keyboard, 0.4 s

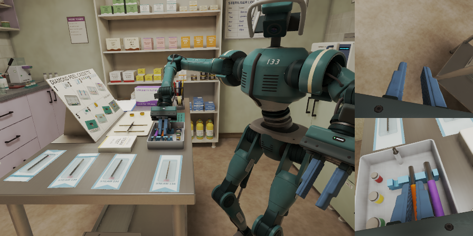R -72 337 806, -5 64 -77, -100 -1 6, 9. L 230 258 309, -56 77 -32, -48 1 88, 24. Base. Camera 367, -1 32 95, 100 3 0

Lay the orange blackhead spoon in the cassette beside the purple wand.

R> r1 z15
